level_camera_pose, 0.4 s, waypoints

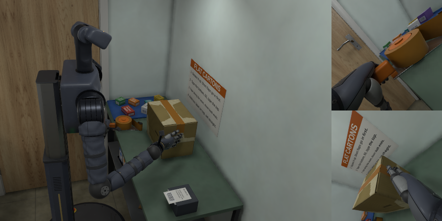R 66 952 1418, -25 3 97, 94 25 24, 29, tips 56 104 74, 27 143 97, 5 151 105, -18 145 98, -40 125 83. L -294 1176 1722, -1 90 43, 4 43 -90, 52, tips -5 9 121, 22 -57 107, 5 -58 112, -11 -58 111, -34 -58 102. Base. Camera 1153, 4 50 87, 100 -8 0
R517738605475503597594525524029t500500500i500500500m500500500r500500500l500500500 L427794680499590543504543410052t500500500i500500500m500500500r500500500l500500500 B500500500

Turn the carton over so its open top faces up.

Rt501500500i500499500m500504495 L427794680499590543504543410061i499496505m499485507r499484506l498494503
